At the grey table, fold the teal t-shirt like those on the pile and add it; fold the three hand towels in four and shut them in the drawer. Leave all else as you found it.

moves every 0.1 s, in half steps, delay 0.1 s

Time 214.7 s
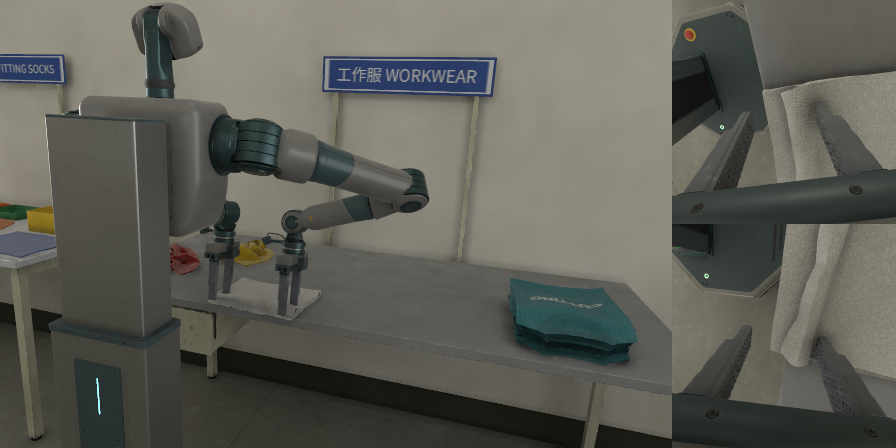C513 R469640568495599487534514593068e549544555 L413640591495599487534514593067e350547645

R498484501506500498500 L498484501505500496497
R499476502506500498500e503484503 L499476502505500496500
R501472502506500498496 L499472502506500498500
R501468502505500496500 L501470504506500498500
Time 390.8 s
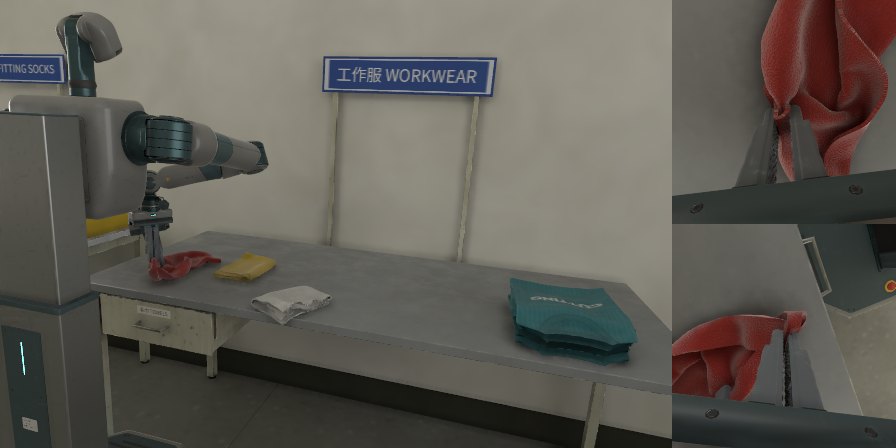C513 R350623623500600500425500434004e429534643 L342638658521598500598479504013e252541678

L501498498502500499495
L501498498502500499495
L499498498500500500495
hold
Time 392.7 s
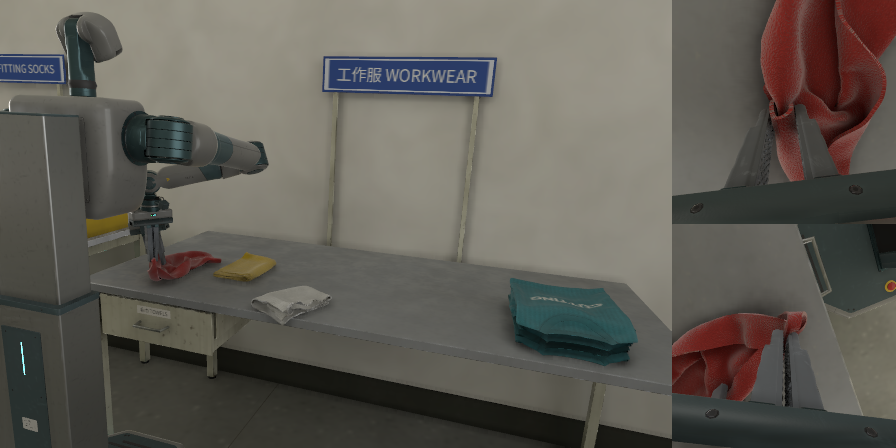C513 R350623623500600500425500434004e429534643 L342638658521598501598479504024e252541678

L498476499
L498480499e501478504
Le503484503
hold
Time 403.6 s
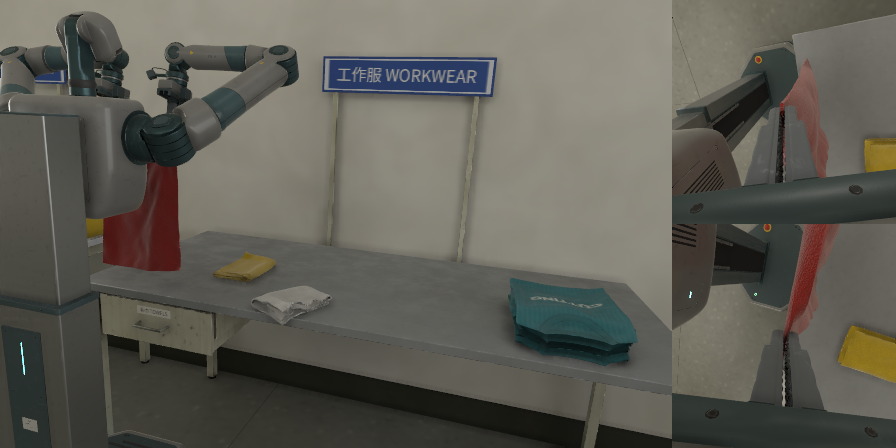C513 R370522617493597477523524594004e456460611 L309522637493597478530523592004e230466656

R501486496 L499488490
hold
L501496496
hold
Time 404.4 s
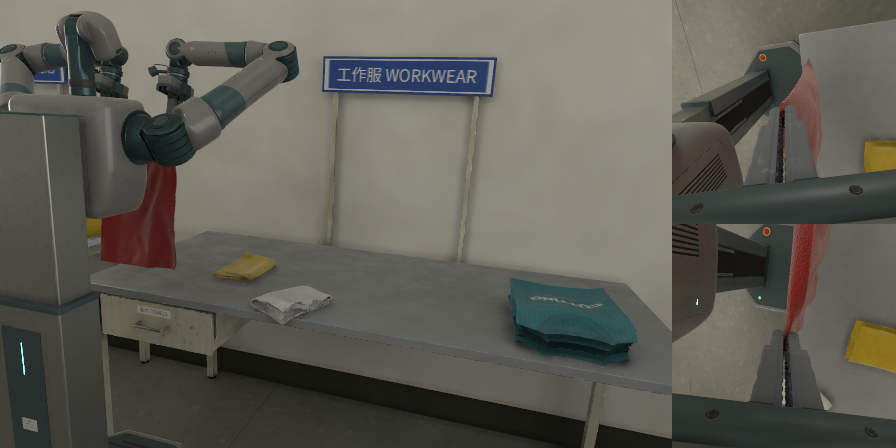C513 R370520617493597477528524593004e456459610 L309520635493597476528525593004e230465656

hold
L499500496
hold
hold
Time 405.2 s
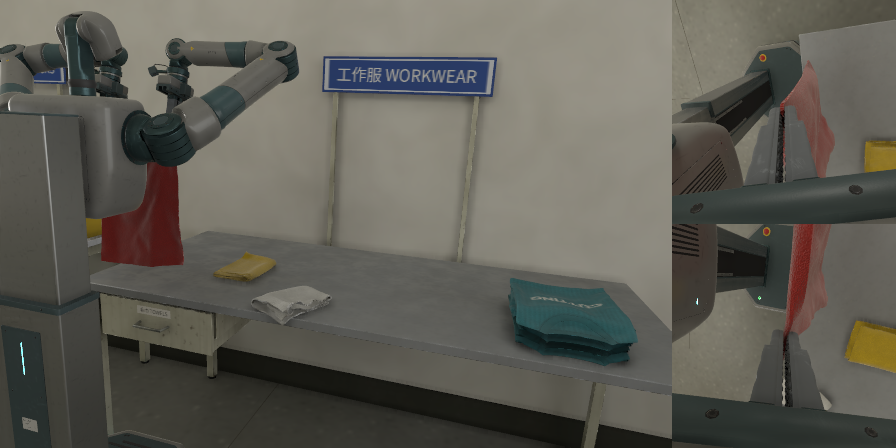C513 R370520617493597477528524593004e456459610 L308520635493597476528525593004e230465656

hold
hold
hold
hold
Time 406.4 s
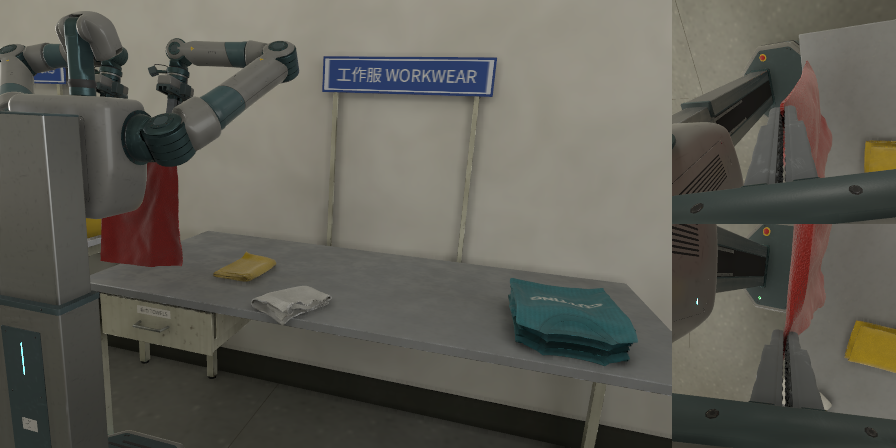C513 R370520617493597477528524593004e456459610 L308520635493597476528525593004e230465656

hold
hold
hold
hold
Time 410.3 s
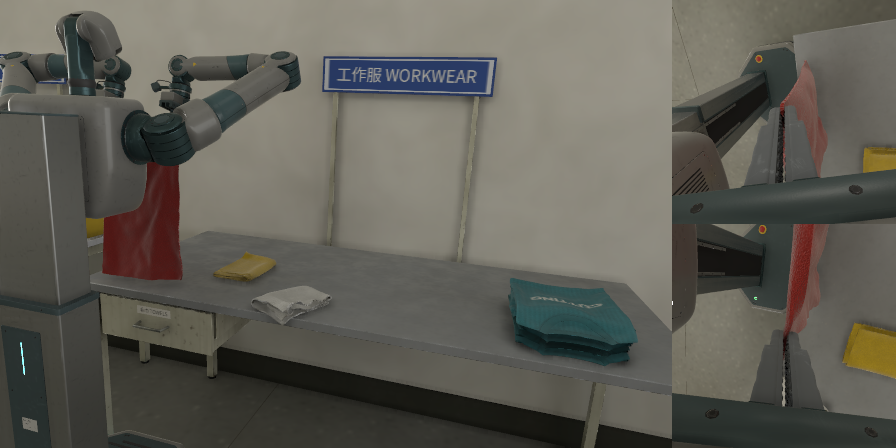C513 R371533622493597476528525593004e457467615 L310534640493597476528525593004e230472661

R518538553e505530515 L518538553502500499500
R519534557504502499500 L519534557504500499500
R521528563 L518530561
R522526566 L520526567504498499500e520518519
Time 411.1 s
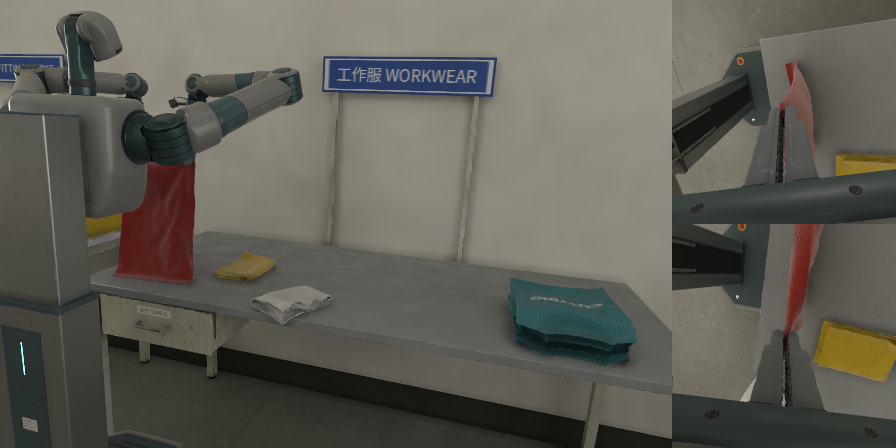C513 R378544645493597478528523593004e458477620 L317545663494597478528523593004e237479668

R524534574505500496500 L523534575
R523538570508500498500 L522538573508498500500
R523546568510502497500 L521546569508498500500e527526521
R522552566510502497500 L522550566510500499500e527524519
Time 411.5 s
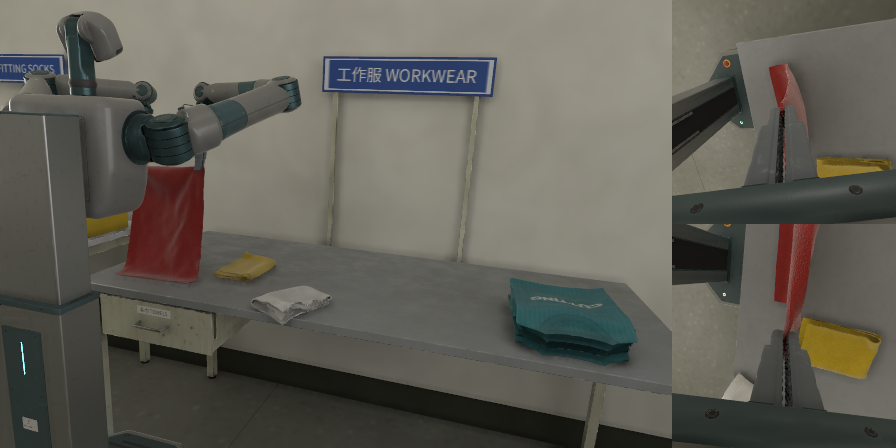C513 R382551658494598481528520594004e457483624 L321551676494598481528520594004e242484671

R522556565510502497500 L522556565510500497500e527528519
R521560563510500497500 L521560563510500497500e525534520
R519562563510500497500 L518564561510500497500e525536520
R518564559510500497500 L520564559510500497500e527536519
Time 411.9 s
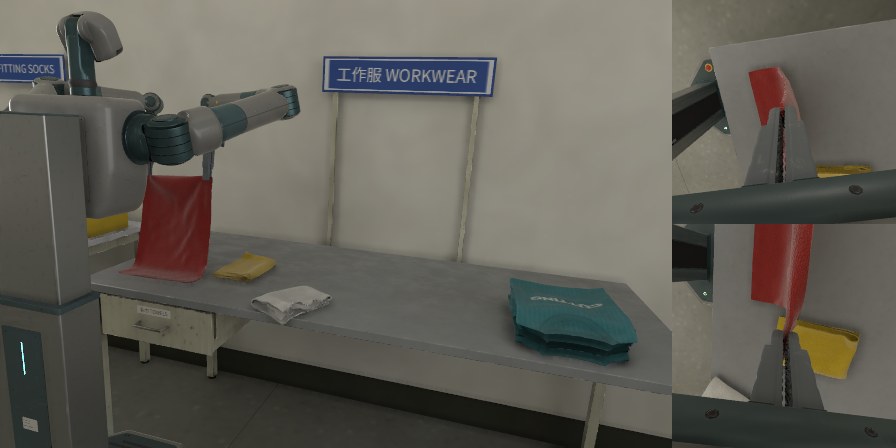C513 R385561669495599485528516595004e455489627 L324562688495599485529516595004e246489675

R520564559510500497500 L517562557510498497500e524538518
R519562557510502497500 L519560557510498497500e526536517
R519560555510500497500 L519558555510500497500e525534515
R518558553510500497500 L518558553510500497500e527532515
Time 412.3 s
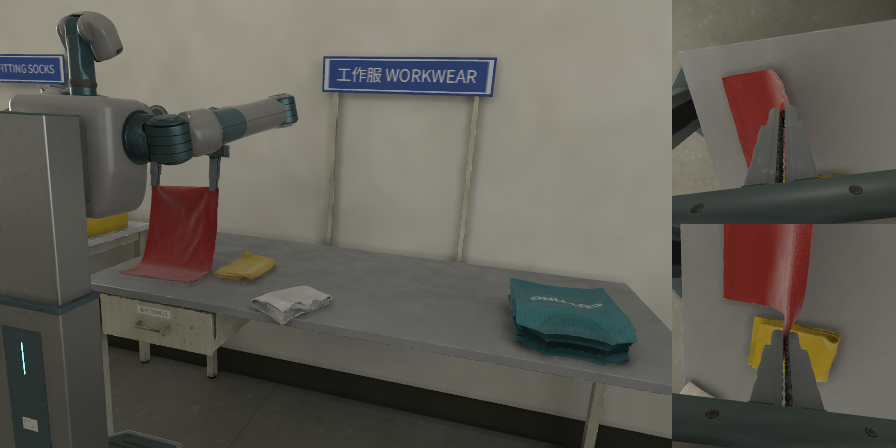C513 R388572680497599489529511595004e454496630 L327573698497599489528512595004e250495677

R517556551511500497500 L516556552511500497500
R517554549511502497500 L515554550511500497500
R514552546511500497500 L516552545511500497500
R515550542510500497500 L513550544510500497500
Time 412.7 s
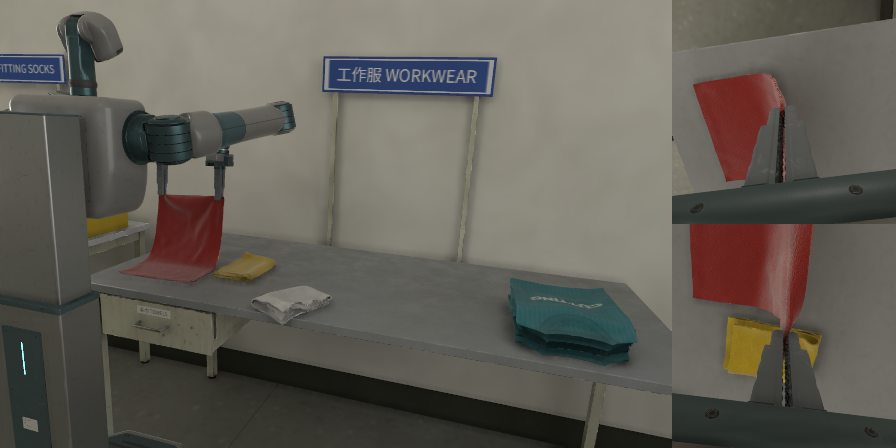C513 R391582689498600494529506596004e452501633 L330583707498600494529506596004e253500679

R514546540510500497500e487528512 L514548540510498497500
R513544538508500498500e485528513 L512544538510498497500
R513542536508500498500e486524510 L512542534
R512540532508500498500 L509538531508500498500
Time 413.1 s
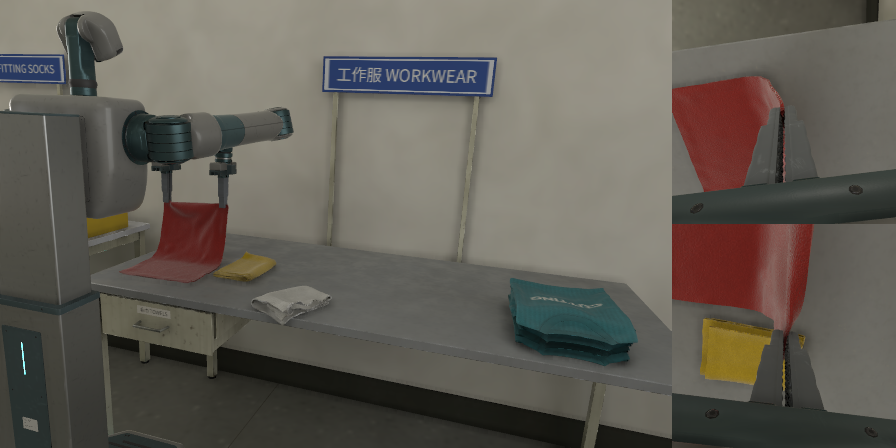C513 R393590696500600498529502596004e450506635 L332591714500600499528502596004e256505681

R510536526508500498500 L511534528508500498500
R508530525508500498500 L509530524
R506524521 L506526521506500498500
R505520515506500498500 L505522515
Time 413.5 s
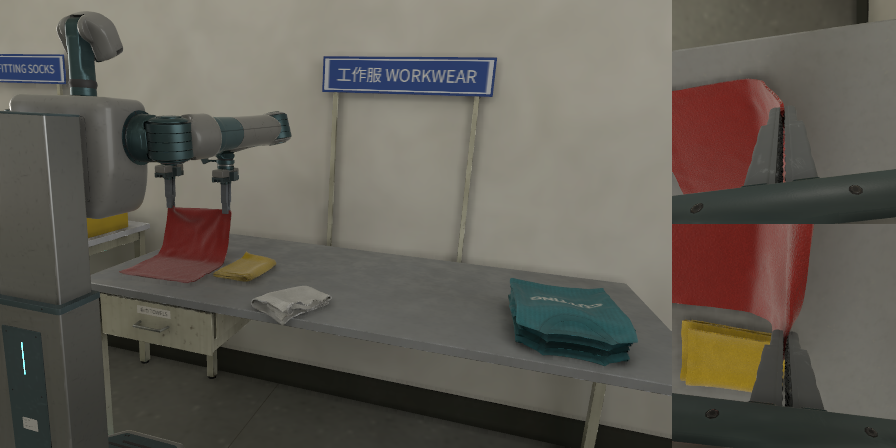C513 R395596701501600502529498596004e448509636 L334597719501600501528499596004e258509682

R505514509 L503512510504500499500
hold
hold
hold
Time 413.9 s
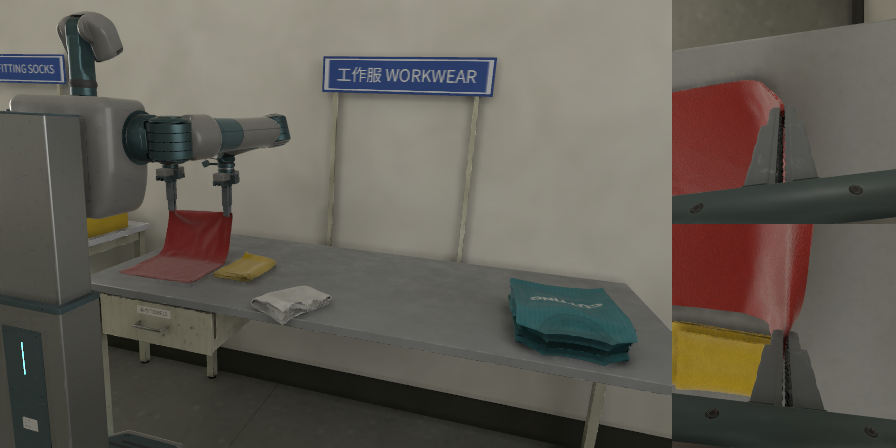C513 R395598702501600503529497596004e448510636 L334599720501600502528497596004e259510682

L501498498502500499500
hold
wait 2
R497496490502500501500 L497498489502500499500
R495496483504500501500 L492498481504500499500
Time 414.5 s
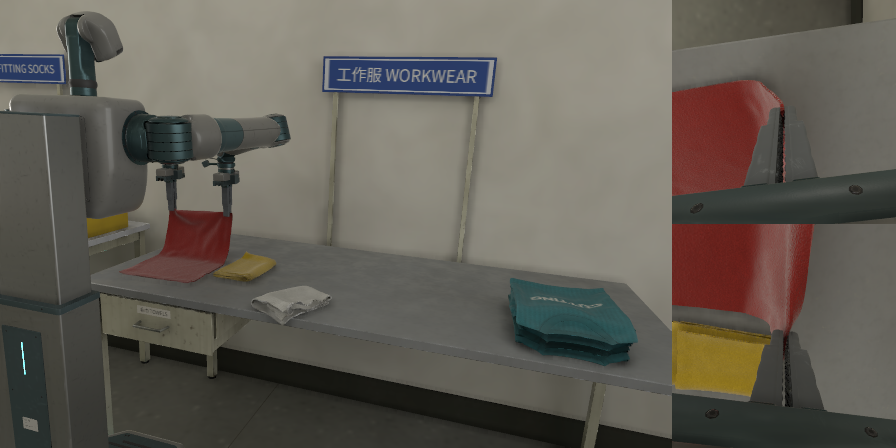C513 R395598702501600503529497596004e448510636 L334599720501600503528497596004e259510682

R490498474506500498500 L489498472506500498500e484492496
R488498466506498498500 L486498467506498498500
R486500460506498498500 L483498459506498498500
R487502456506498498500 L482500455506498498500
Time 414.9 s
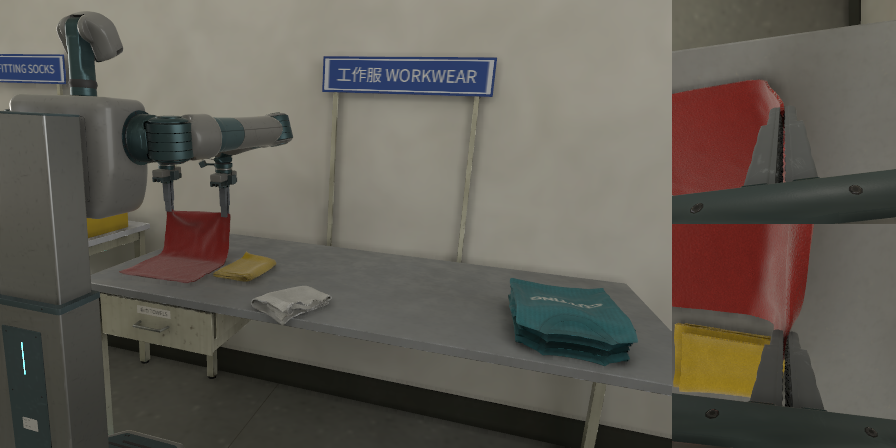C513 R393598697502600506528493596004e450509634 L332599715502600506528493596004e254508680

R486504452508498498500 L481502449508498498500
R482504447508498498500 L478504446508498498500
R481504443510498497500 L478504442508498498500
R480506439510498497500 L478506440510498497500
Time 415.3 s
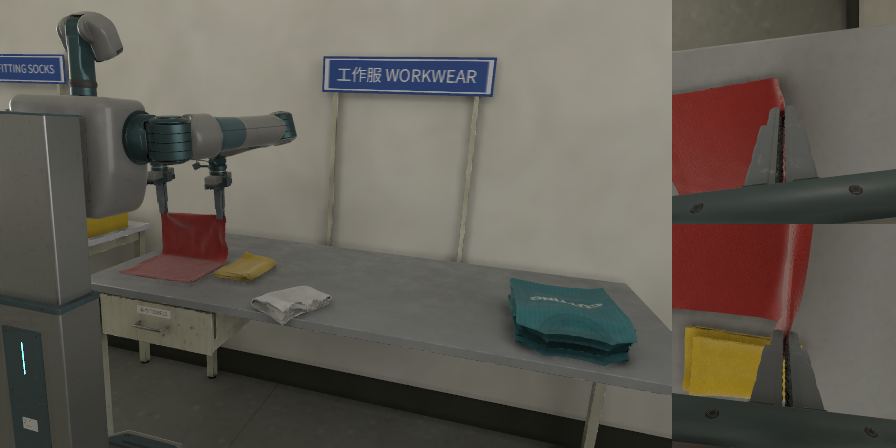C513 R390599689503599511527489596004e454508632 L328600707503599511527489596004e247508678

R481508437510498497500 L477508436510498499500e470502490
R480510433510498497500 L478510434512498498500e472498490
R481514430512500498500e510498493 L479514429511500497500
R482520426514500498500 L480518427511500497500
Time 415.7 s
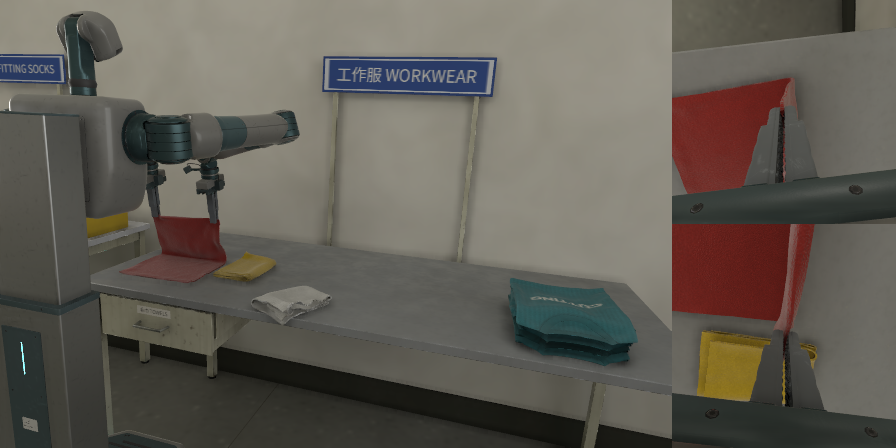C513 R387601678505598517526482595004e456507631 L324602696505598517526482595004e241508676

R482522426513500496500 L482522426511500497500
R481526424511500497500 L481526424512500498500
R482530428511500497500 L482530426514500498500
R483532430513500496500 L483532430513500496500
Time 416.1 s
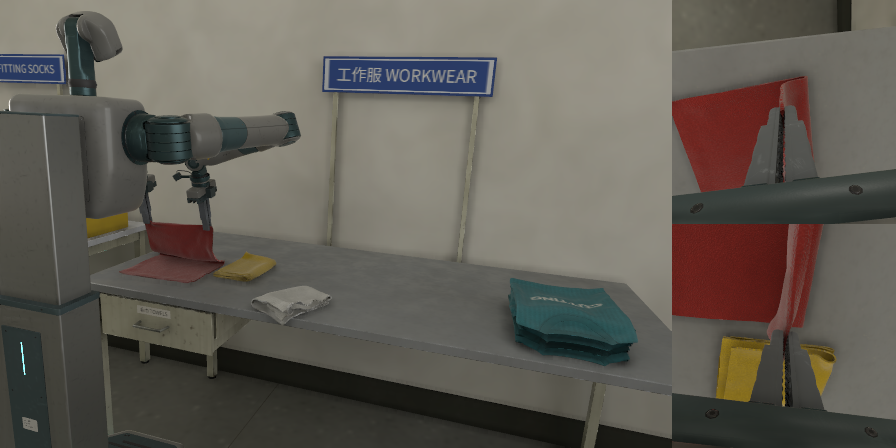C513 R383606666506597524525475593004e456510631 L321606683507597525525475593004e238512675

R483536430513500496500 L484536432513500496500
R484540432513500496500 L482540434513500496500
R483544436513500496500 L482544434513500496500
R484548440513500496500e476560516 L483548438513500496500
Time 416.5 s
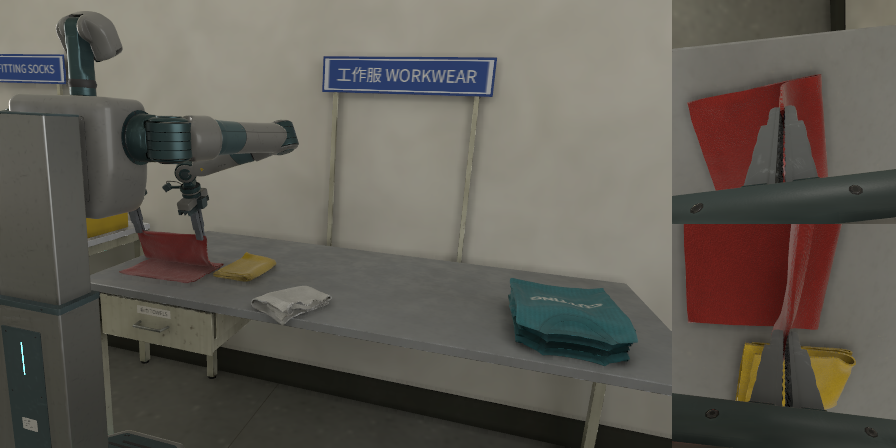C513 R381613654508594532525467591004e454518633 L318613672509594532525467591004e237521675

R487550441513500496500e469562516 L485550442511500497500
R486550446511500497500 L488550447512500498500
R487550452511500497500 L487550452512500498500
R489550455511500497500 L489550457512500498500
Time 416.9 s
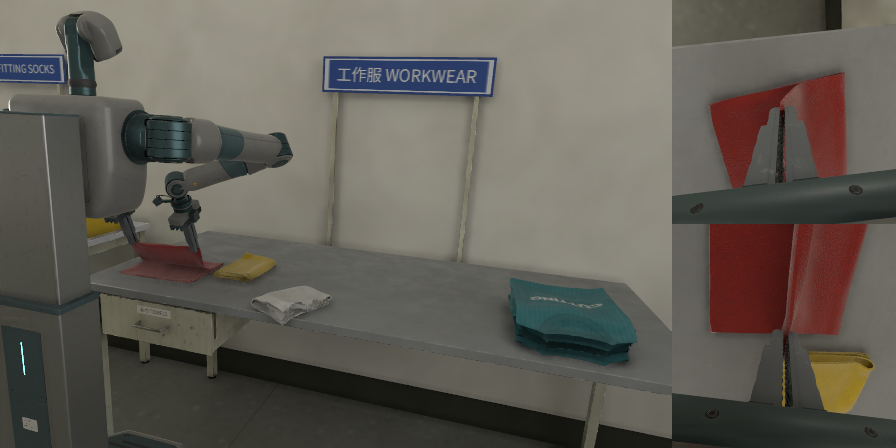C513 R378621646510592538524461589004e450526635 L316621664510592537524461589004e237530674

R492548461511500497500 L490550461511500497500e512564492
R491546463511500497500 L492548465510500497500
R495546468510500497500 L492544467510500497500
R493544471508500498500 L493540471510500497500
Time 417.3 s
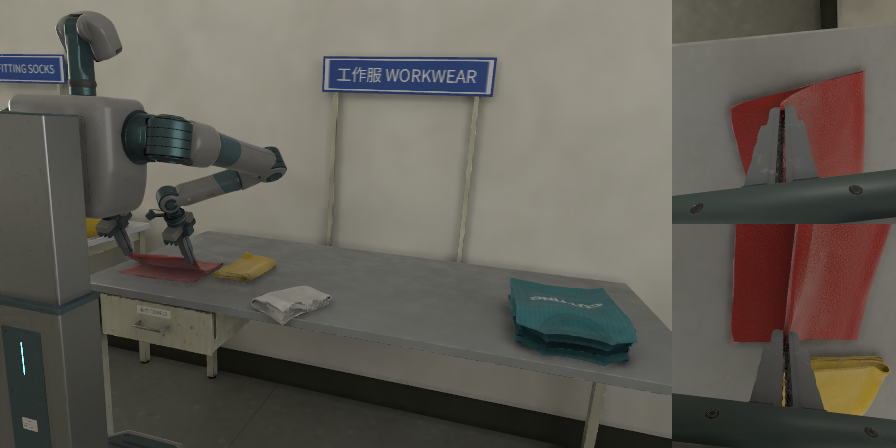C513 R376630639512589544523455586004e443541635 L314631657512589543523455586004e240544673

R495540476508500498500e480546498 L494538475e499562477
R496536478508500498500e480540498 L496536478508500498500e488564472
R497530482 L495530483e489554472
R498524486506500498500 L496524487506500498500
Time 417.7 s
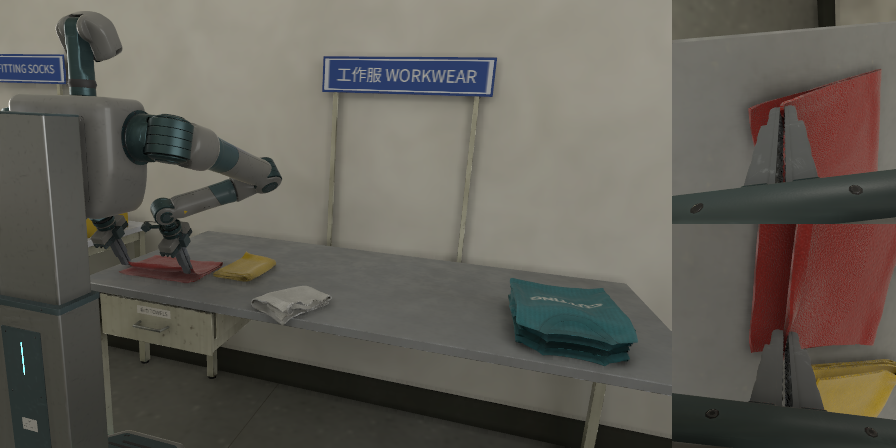C513 R376637636513587547523451584004e440549635 L313637653513587547523451584004e239554669

R499514490 L497514490
hold
hold
R501500498
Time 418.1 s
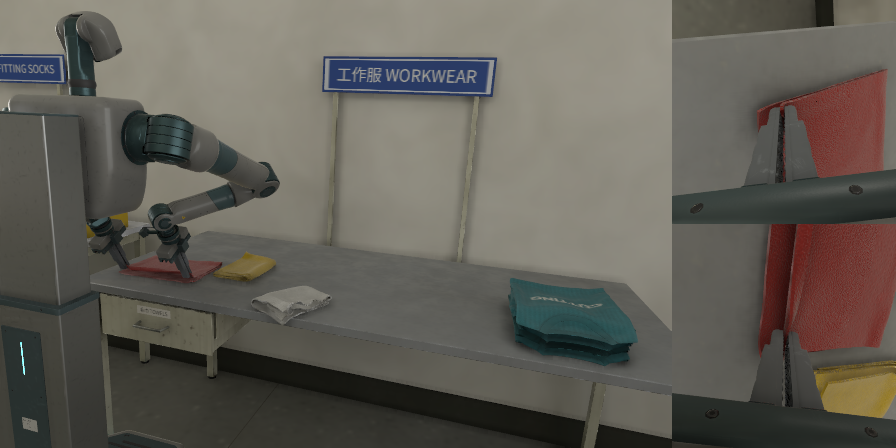C513 R375639635513587548522450584004e439552634 L313639653513587548523450584004e238557667

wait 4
L502498499
hold
hold
hold
R501494498496500501516 L500494500498500501516
R501490498492500502519 L499490498494500502519
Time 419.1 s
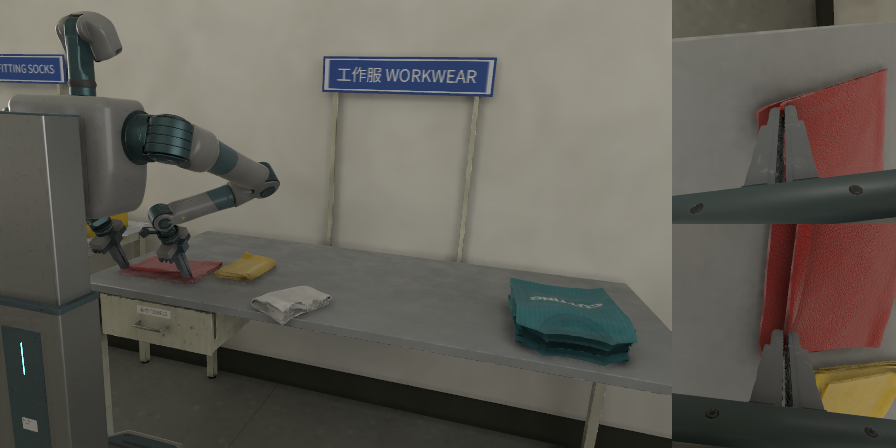C513 R375639635513587548522451584010e439551634 L313639653513587547523451584010e238556667

R501486496490500503500 L499486496490500503500
R498484492489500503503 L499484490487500504503
R497480490487500504500 L498482488485500505500
R498478488483500505505 L498478486483500505505
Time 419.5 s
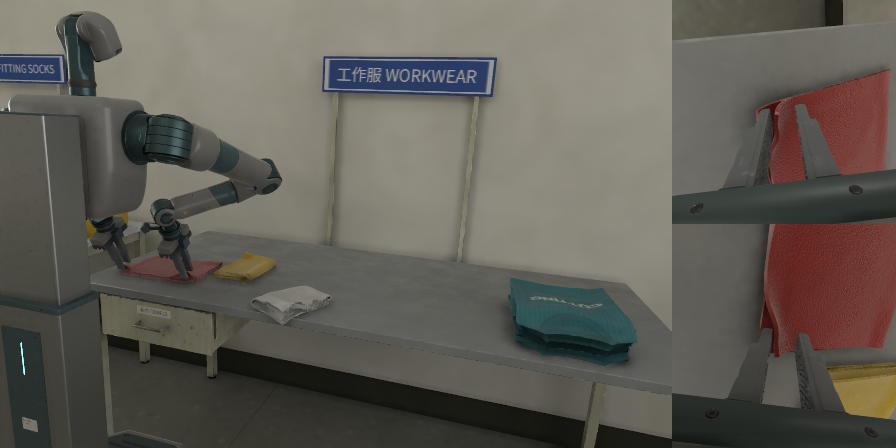C513 R375637634511590542523457587026e441547635 L313637652512590541524457587026e238552669

R498476486479500506500 L498476488481500506500
R498474486477502507500 L498472488479500506500
R497472489480508508500 L502468493480506508500
R499472490484516509503e522468496 L503464497482514510503
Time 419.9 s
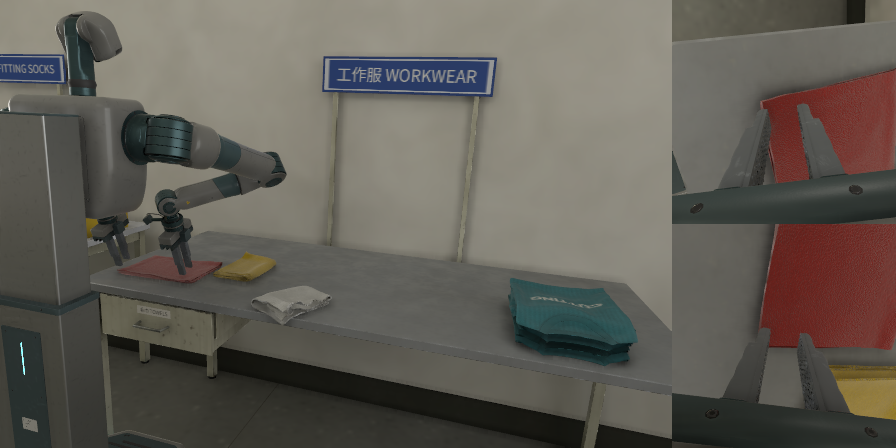C513 R375632632508595530526469591031e446541634 L312633650508595530526468591031e237545671

R500470492488522510500 L510460505484522509500
R499468490488526510500 L515456516486528510500
R502468491488530510500 L521456527486532510500
R502472491488532510500 L527456534487534512503
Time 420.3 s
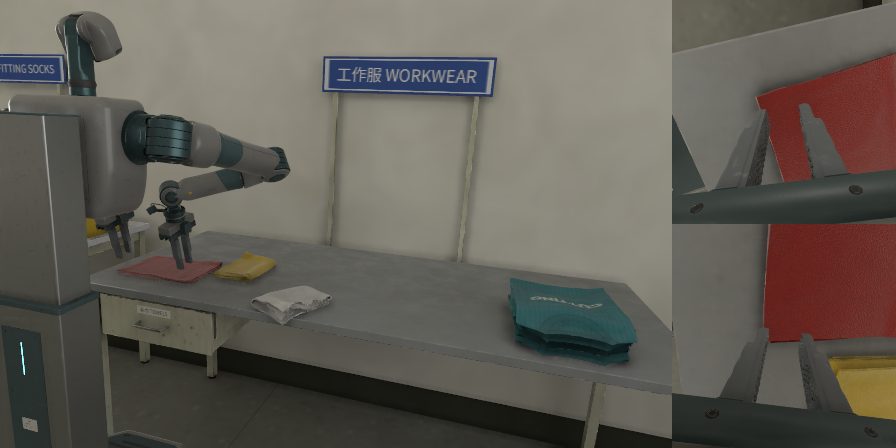C513 R374627631507597522541478589034e449537633 L314626653507598521541478589034e238534674

R500480494489534512500 L530464537489534512500e530424522
R500486494491536511503 L535474540489536512500
R503492495493538511500 L540484542493538511500
R503498495495540510500 L549490544494540508500
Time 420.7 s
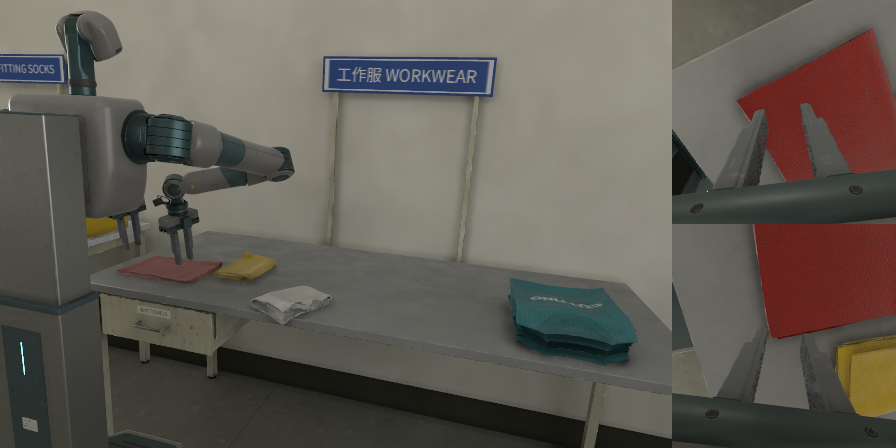C513 R374625630504599515560486579037e453538630 L320621660503599513560487579037e244522678

R503500497497542511500e521514481 L558492547496540507500
R504502499497542511500 L567492549497542509503
R507502502497542511500 L577494548497542509500
R509502502497544511504 L583494548498544509500
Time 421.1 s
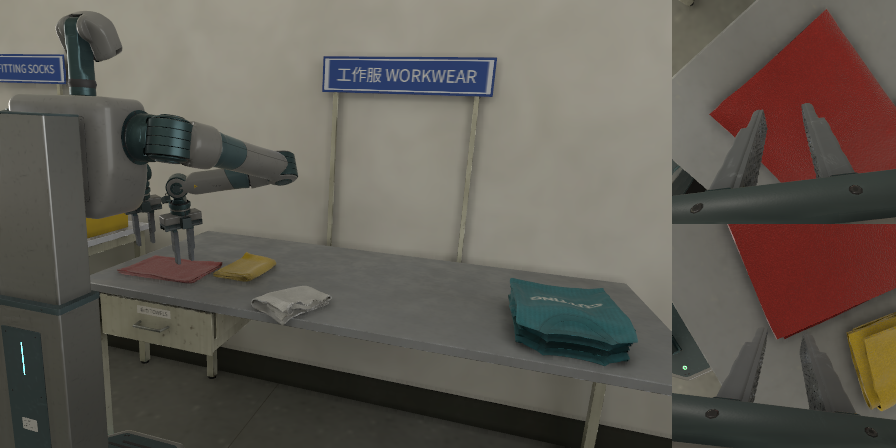C513 R375625630501599512578492562037e457541627 L330620668501600510578493562040e256517681

R509504502497544511500 L587496545498544507500
R507504502497544511500 L588496542498544509500
R506504505497544509500 L586496537498544509500
R506504505497542509500 L584496529498542509503e600492505
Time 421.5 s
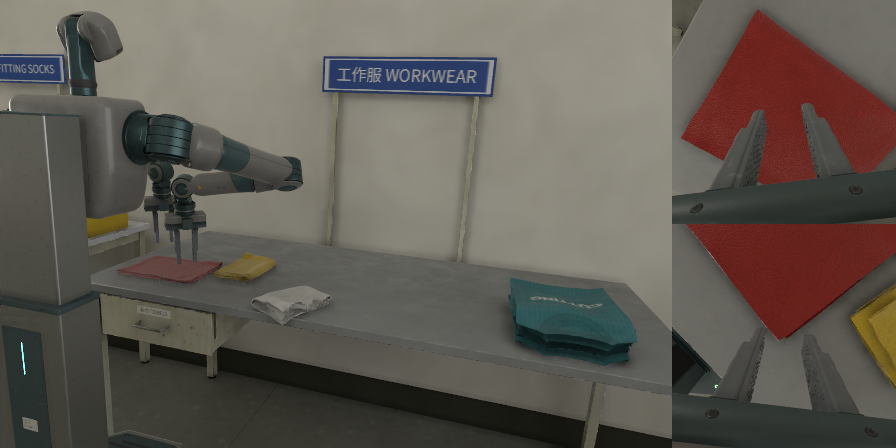C513 R376626631497599510592499539041e461545622 L345620676498600508592499539040e272515684

R506506505497540509500 L579498520498540507500
R503506503497536509500 L575500513496538507500
R502510501496534507500 L571506506496534507500
R501510504496532507503e512520486 L570510504495532506500
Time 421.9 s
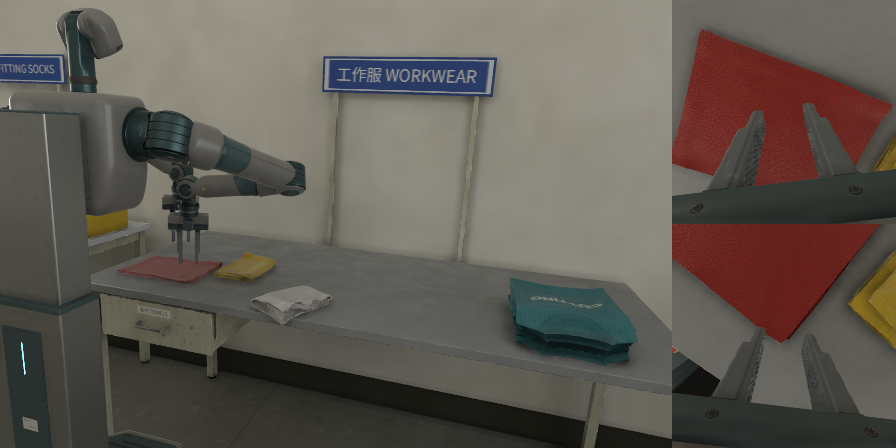C513 R377627632494599508598504518041e464548618 L359620679494600507598505517043e287515684

R501510504496530507500e513516488 L570518502495530506500e579522491
R501512504494528508500 L567524501495528506500
R501512504495528506500 L566524497497528505500
R501514502495526506500 L563528494497526505500
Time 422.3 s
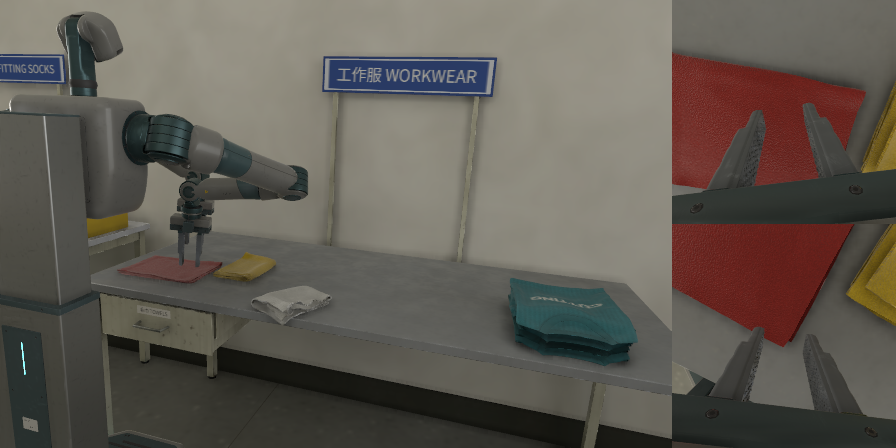C513 R378629633491599506600509500044e466551616 L371624680491600505600509500043e301519682

R501516502495524506500 L558530493497524505500
R501516502495524506500 L554530492497524505500
R501514502495522506500 L552528491497522505500
R499514502497520505500 L549528489499520502500
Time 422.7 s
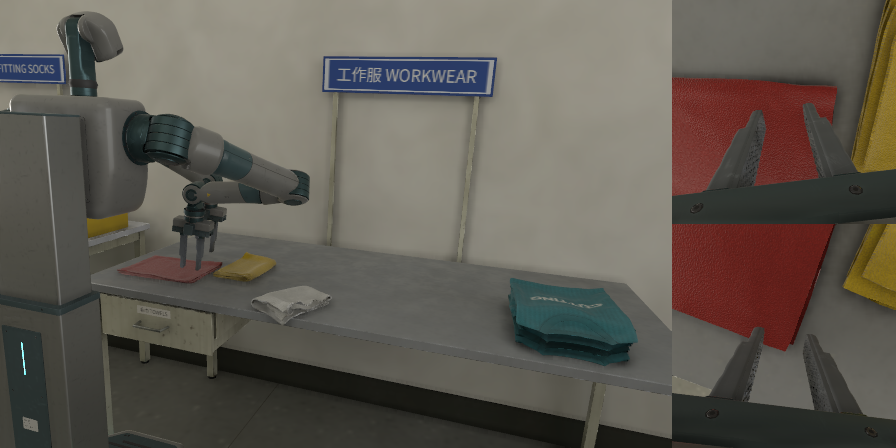C513 R378632634489599505598512485044e467554613 L381630679488599504598512485043e312524679

R499512502497518503500 L545526489499518502500
R498510501497516503500 L538522488499516502503
R498508501497514503500 L530520489499514502500e544520480
R498508501499510502500 L524516491499510502500
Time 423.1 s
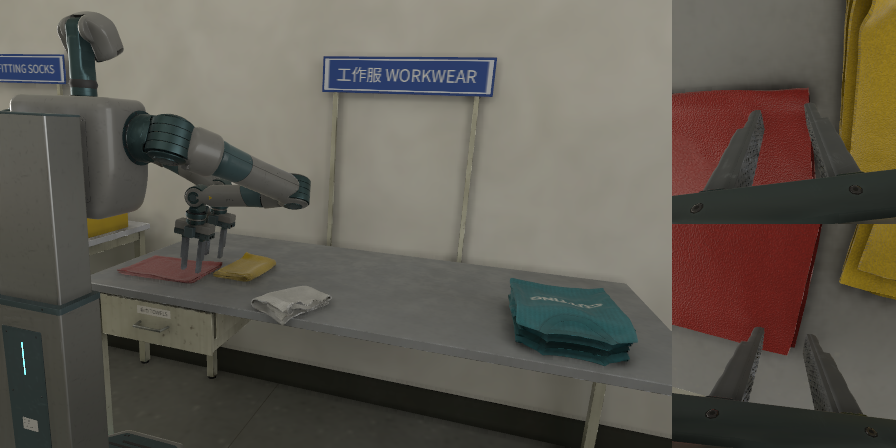C513 R378634634487599504596514475044e468557611 L388634677486599504596514475046e321529675

L515510493500506500500
hold
R498498499500502500500
L498498499
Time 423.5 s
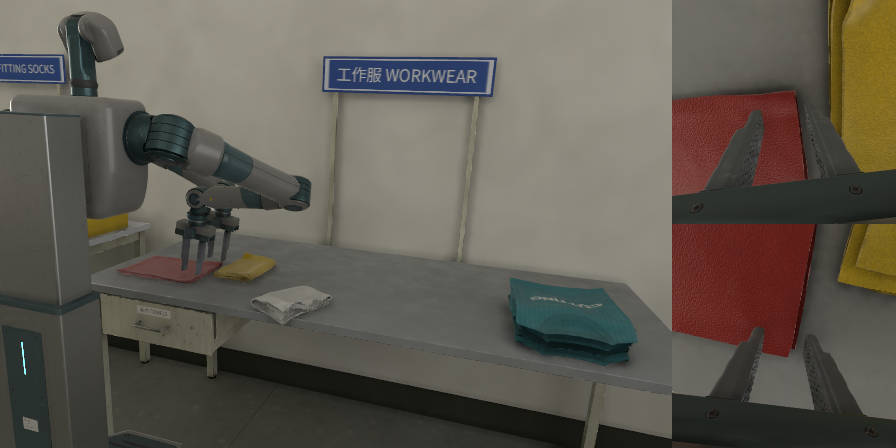C513 R378635634486599504595514473044e468557610 L390636676486599504595514473046e323530674

R498498499
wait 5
R496498499 L496498499
R494498500
L496498499
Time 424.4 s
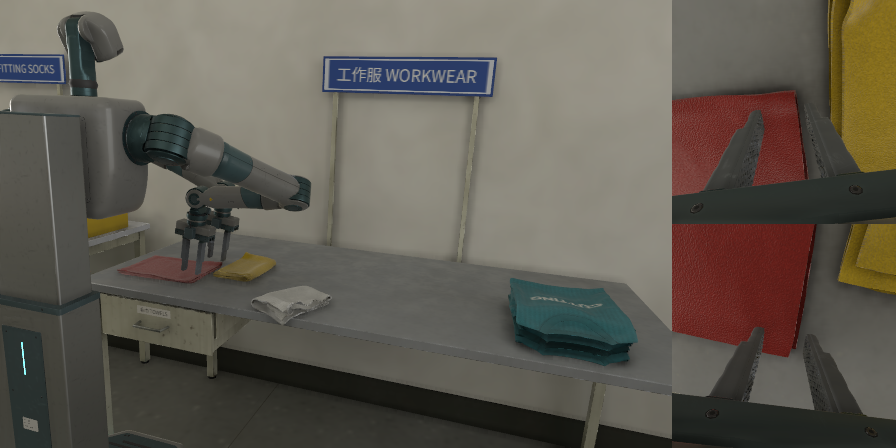C513 R378635634486599504595514472044e468558610 L390635676486599504595514473046e323530674

hold
hold
hold
R499504498 L498504499
R499512498 L498512499
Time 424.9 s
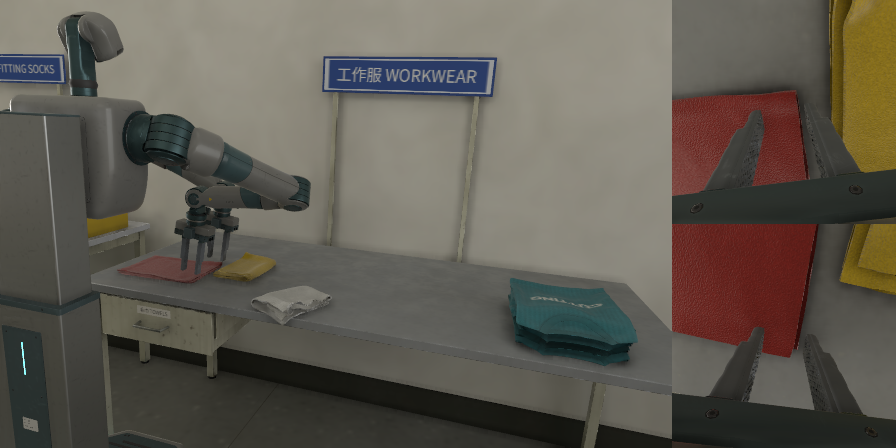C513 R378635634486599504595514472044e468558610 L390636677486599504595514473046e323530674

R499520498e499506496 L499520498
R500526500e499508496 L499526498
R502530499e498510494 L499528498
R501530498 L499528498
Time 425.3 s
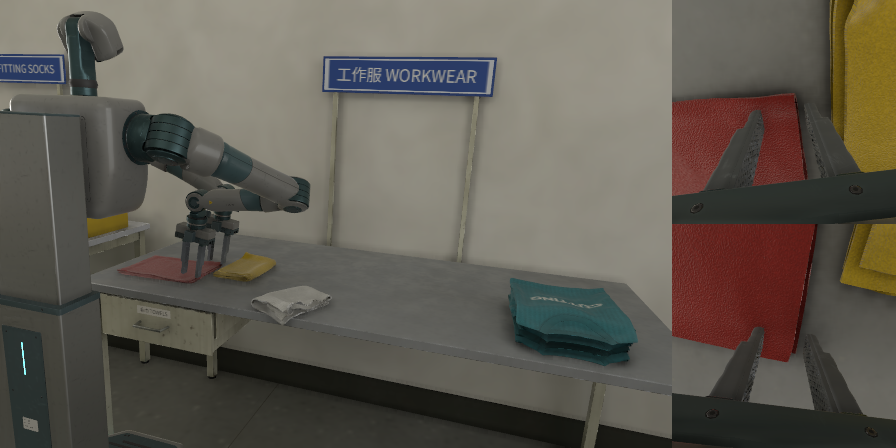C513 R378640634486599504595514472044e468559609 L390640677486599504595514473046e324533674

R499526498 L499524498
R499520498 L499520496
R499512498 L499512498
hold
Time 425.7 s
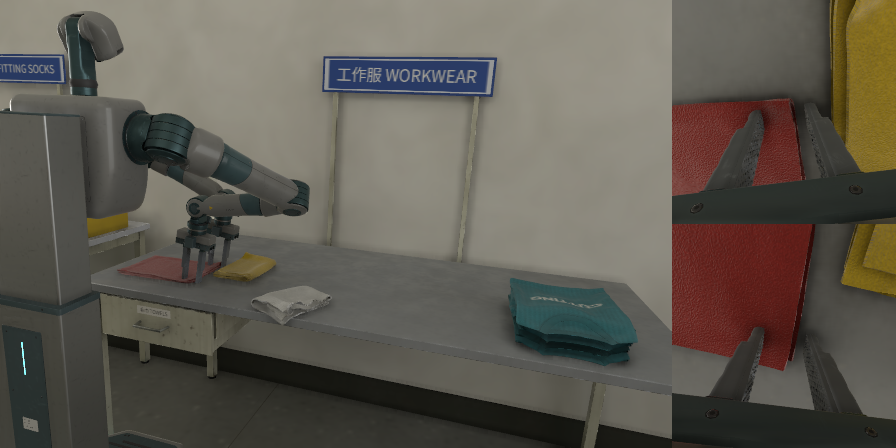C513 R379643634486599504595514472044e467561608 L390643676486599504595514473046e325536673

hold
hold
R496502499501500502496 L496506499501500502495
R494502500501500504492 L494504500501500504490
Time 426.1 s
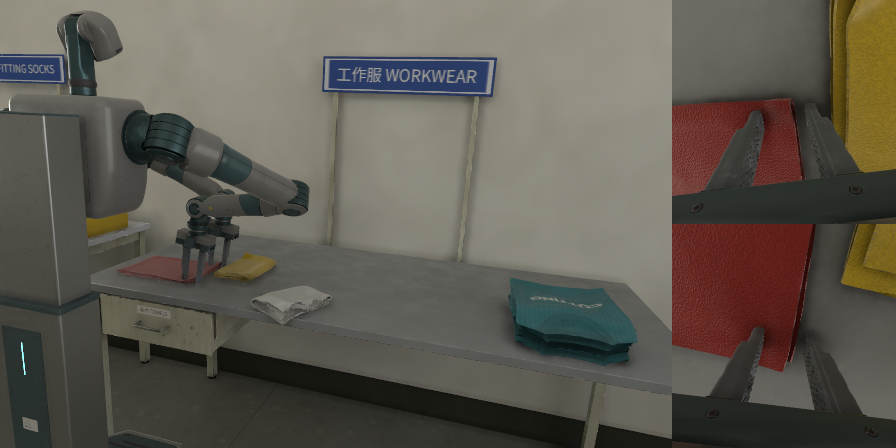C513 R378644634486599504595514472040e467561608 L390643676487599504595514473041e325536673

R492502500501500504500 L492504500502500506500
R490502501501500504493 L490504501502500506494
R488502502502500506500 L488504502502500506500
R490500503502500506496 L488504502502500506495
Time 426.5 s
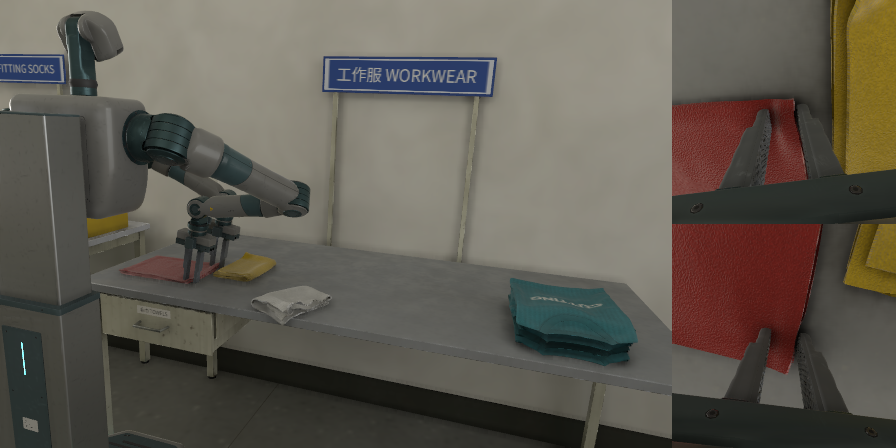C513 R378644635484599505595517473029e468562607 L390643676484599505595517473030e326536672

R490500503502500508500 L486504502502500508500
R490500503502500508494 L486504502502500508495
R490500501503500510500 L484504503503500510500
R492500500503500510496 L486502502503500511496
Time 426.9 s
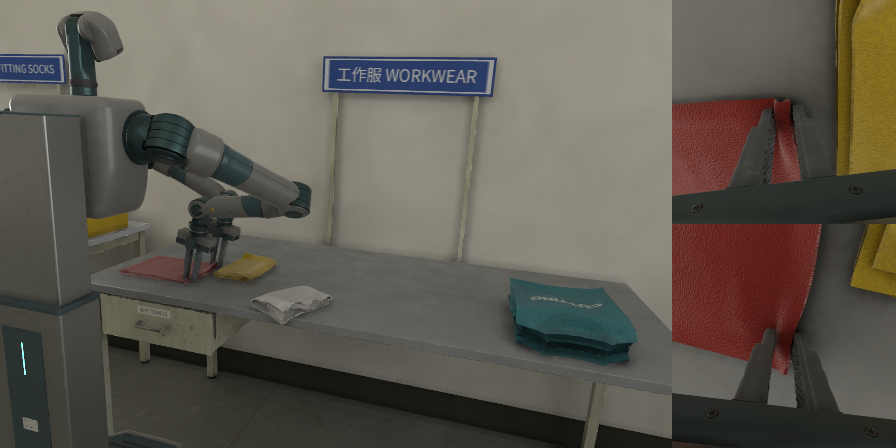C513 R376643635479598506594522473020e469562606 L389643677480598506594521473020e328536671

R492500500503500511500 L484502503504500513500
R492500500504500513494 L486502502505500515494
R492500500505500515500 L486504502505500517500
R490500501505500517500 L486504502505500517500
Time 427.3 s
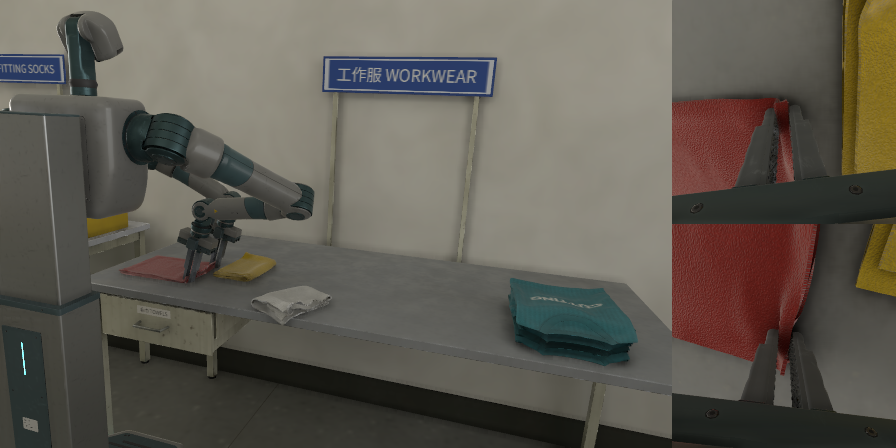C513 R375643635472596508592529473013e472563601 L388643677472596508592529473013e332537669

L488504502504500513500
R492502500502500508500
R494502500501500502496 L488506502501500504496
R494504500501500502490 L488506502501500504490
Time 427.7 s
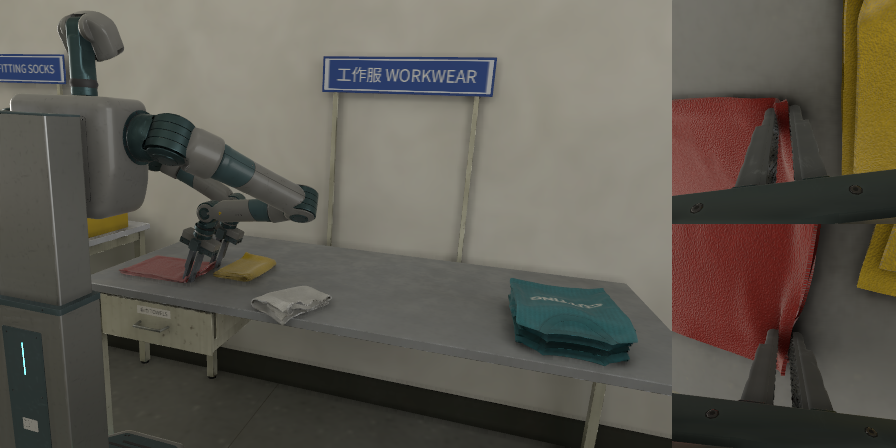C513 R375643635467594510590534474013e474563598 L388643677468594509590534474012e335537667

hold
R496502499500500500495
R496502499500500500495
R496502499500500500495
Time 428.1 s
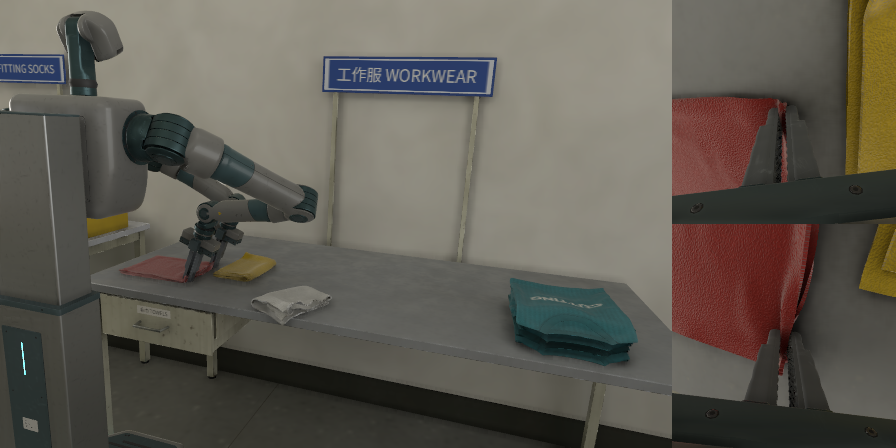C513 R375643636467594510590535474010e474564598 L387643677466594510590535474006e336538666

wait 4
R494494500 L492496500499500498500
R492484500499500498500e498488513 L490486501
R489474499499500496500e494484521 L489474503499500496500
R487464500498500494500e492480528 L488466502498500494500
